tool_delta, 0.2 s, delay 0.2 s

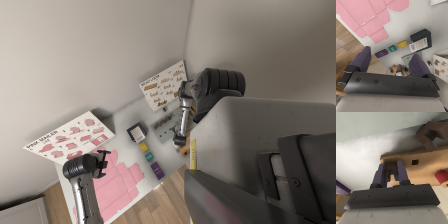R 81 932 97, 0 100 0, 82 0 58, 27. L -337 647 -37, 0 100 0, 7 0 100, 94. Base. Head -86 69. Camera 975, 0 93 36, 100 0 0

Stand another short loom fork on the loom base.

R500500500500500500515
